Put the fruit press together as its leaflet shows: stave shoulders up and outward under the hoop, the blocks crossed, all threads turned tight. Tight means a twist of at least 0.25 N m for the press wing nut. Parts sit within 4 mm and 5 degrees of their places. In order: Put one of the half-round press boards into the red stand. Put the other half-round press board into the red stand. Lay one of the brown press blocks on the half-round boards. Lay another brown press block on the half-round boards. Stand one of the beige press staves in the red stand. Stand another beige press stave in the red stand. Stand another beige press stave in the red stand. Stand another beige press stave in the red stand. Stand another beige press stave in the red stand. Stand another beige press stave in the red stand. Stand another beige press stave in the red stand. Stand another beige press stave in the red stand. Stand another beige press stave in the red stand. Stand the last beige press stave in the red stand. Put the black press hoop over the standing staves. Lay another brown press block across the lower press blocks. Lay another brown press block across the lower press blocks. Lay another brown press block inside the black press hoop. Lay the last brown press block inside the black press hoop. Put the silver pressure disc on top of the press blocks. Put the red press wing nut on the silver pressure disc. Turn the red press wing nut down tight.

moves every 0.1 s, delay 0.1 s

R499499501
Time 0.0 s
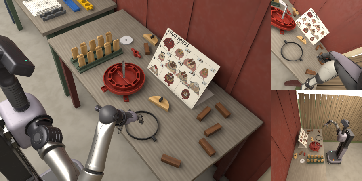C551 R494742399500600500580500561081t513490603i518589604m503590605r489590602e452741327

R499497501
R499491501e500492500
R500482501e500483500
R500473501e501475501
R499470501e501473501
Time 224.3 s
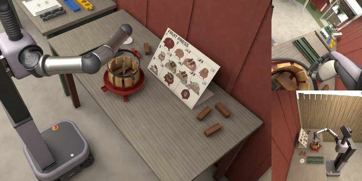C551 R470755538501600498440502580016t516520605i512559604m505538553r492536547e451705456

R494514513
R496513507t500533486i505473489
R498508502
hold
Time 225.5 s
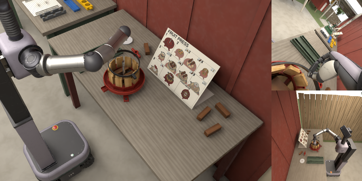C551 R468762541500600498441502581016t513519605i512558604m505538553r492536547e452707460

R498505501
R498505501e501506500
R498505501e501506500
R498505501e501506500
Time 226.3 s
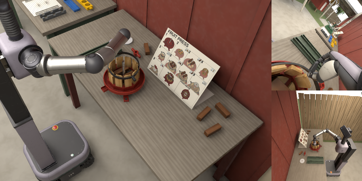C551 R468766542500600498441502581016t513519605i512558604m505538553r492536547e453710460

R495501504e500498503
R496503503e501501504
R497504502498500499500e500499503
R498505502498500498500
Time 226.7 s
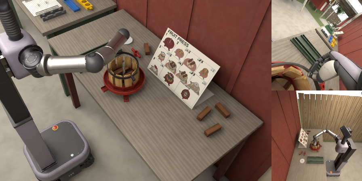C551 R467767543500600498441502581016t513519605i512558604m505538553r492536547e453710461

R498505502
R497505502t501533486i505473490
R497505501498499499500
R498505501
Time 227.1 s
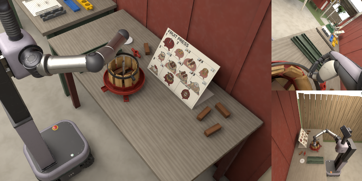C551 R466770544501600496441504581016t512520605i512558604m505538553r492536547e453711462

R498505501498500498500
R498505501
R498505500
R499505499499500499500
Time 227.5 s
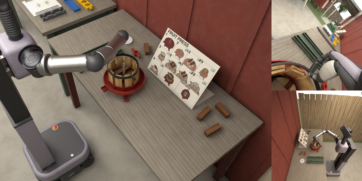C551 R466772544503600495441506581015t512520605i512559605m505538553r492536547e453711463

R499506499498499499500
R499506500
R499505500498500499500
R499505500499500499500
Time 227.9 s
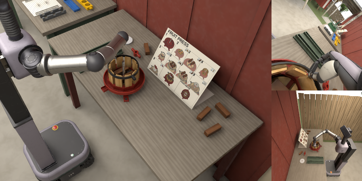C551 R466775544503600494441507580015t512521604i512559605m505538553r492536547e453711463

R499504500
R499504500
Ri505471488
R499500500
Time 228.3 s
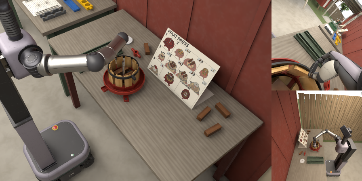C551 R467777544504600493441508580015t512522604i512560605m505538553r492536547e453712464

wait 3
Rt501523491i501477492
Rt500508498i500492498
Rt500499500i500501500
Rt500498500i500502500
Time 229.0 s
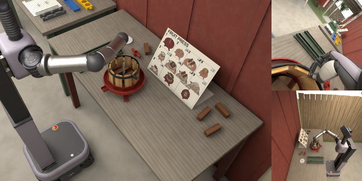C551 R467777543504600493441508581016t512521604i515561605m505538553r492536547e453712464

Rt500497500i501503500
Rt500496500i501503500
hold
Ri500500501
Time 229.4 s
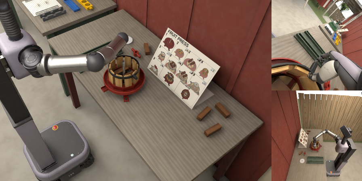C551 R467777543504600493441508580021t513518604i516564605m505538553r492536547e453712464

Rt499497500i499498500
hold
hold
R499486500i500499500
R499472500
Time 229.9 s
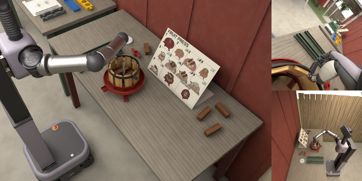C551 R466777543504600493441508580021t513516604i515563605m505538553r492536547e453712464

R499456500
R498448500t500498500m500500501r500500501
R498444500i499501500m500499505r500499504
R499447501t501500500i498501500m500500505
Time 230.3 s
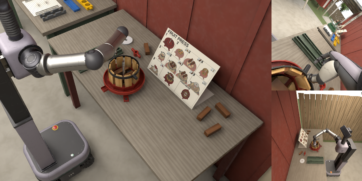C551 R467764543504600493441508580023t512514604i515562606m505538553r492536547e452707463

R499457501i498502500m500500505r500499505e496487499
R499469501500500500500m500500505r500499504
R499482500r500499504
R499492500
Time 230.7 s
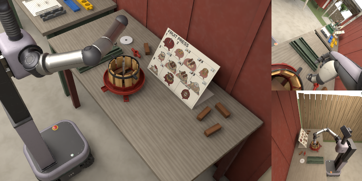C551 R467749544504600493441508580024t513514604i513564606m505537560r492534553e451701462

hold
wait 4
R498500501
hold
hold
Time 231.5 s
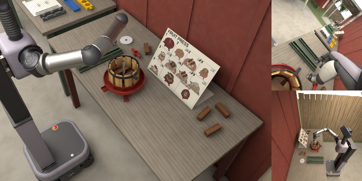C551 R467747543504600493441508580024t513514604i513564606m505537562r492534555e451701462

hold
hold
B502496501
B504489504
B507481506
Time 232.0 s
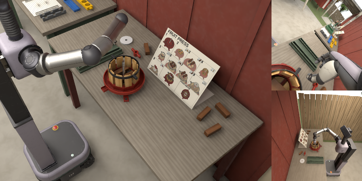C551 R467747543504600493441508580024t513514604i513564606m505537562r492534555e453701462

B510473508
B513465511
R501500499 B515459513
B517453515
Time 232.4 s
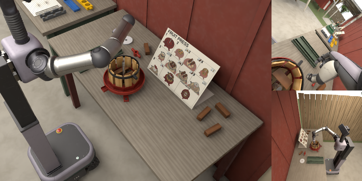C551 R477747539504600493439508578024t513514604i513564606m505537562r492534555e462701458

B520448517
B522444518
B523440519
B524437520
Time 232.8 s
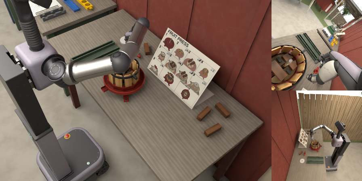C551 R498747532505600493434508575024t513514604i513564606m505537562r492534555e490701449

B525435521
B525434522
B525434522
B525436521
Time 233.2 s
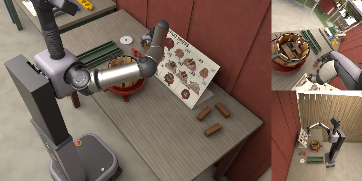C551 R521747525505600494429508570024t513514604i513564606m505537562r492534555e518701443

B524438520
B523440519
B521444518
B519449516
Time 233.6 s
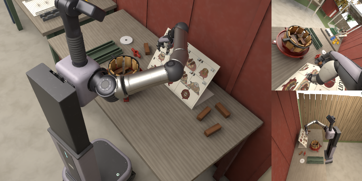C551 R540747521505600494426508566024t513514604i513564606m505537562r492534555e538701439

B517455514
B515461513
B512468511
B509475508
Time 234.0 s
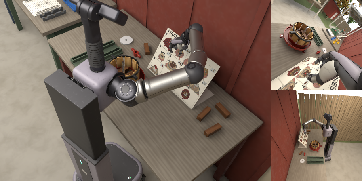C551 R557747519505600494423508563024t513514604i513564606m505537562r492534555e562701436

B507482505
B504490503
hold
hold
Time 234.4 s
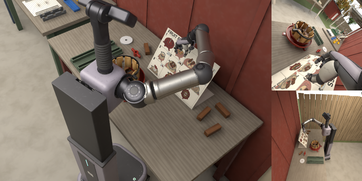C551 R562747518505600494422508562024t513514604i513564606m505537562r492534555e567701436

hold
hold
hold
R504488496500506500500
